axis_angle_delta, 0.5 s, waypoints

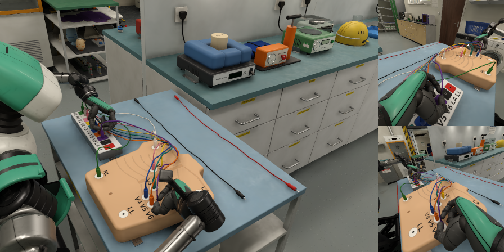R 373 -299 926, -44 53 -73, 77 64 0, 1, tips 18 35 106, 18 59 107, 6 43 70, -10 40 64, -21 39 57. L 394 118 900, -38 -56 -74, -82 58 -1, 0, tips 18 -36 105, 18 -59 107, 6 -43 71, -10 -40 64, -21 -39 57. Base. Camera 94 -792 1523, 51 68 -53, 82 -57 5

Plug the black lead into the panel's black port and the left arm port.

right position: 4.5 -2.9 5.3; rotation: -0.86 -0.16 -0.49 19.0; gripper: 0.6; thumb: -0.1 -0.3 0.1; index: -0.1 0.3 0.1; middle: 0.0 0.0 0.4; ring: 0.0 0.0 0.2; little: 0.0 0.0 0.3
left position: 4.1 5.1 5.9; rotation: 0.90 -0.32 0.29 17.6; gripper: 0.6; thumb: -0.1 0.4 0.1; index: -0.1 -0.3 0.1; middle: 0.0 0.0 0.4; ring: 0.0 0.0 0.2; little: 0.0 0.0 0.3
base: 0.0 0.0 0.0
